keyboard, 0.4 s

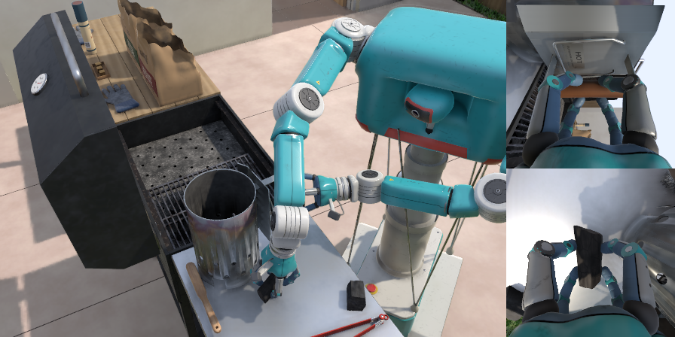R 1 962 657, -19 98 -1, -10 -1 100, 50, tips 0 -33 122, 27 0 122, 0 31 123, -30 0 121. L 43 858 846, -100 0 -8, 6 -71 -71, 33, tips 0 24 122, 25 0 123, 0 -22 122, -22 0 122. Camera 1016, -3 67 74, 100 5 0

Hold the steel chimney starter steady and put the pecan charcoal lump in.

R> d1 r84 s7 k1 x15 L> x15
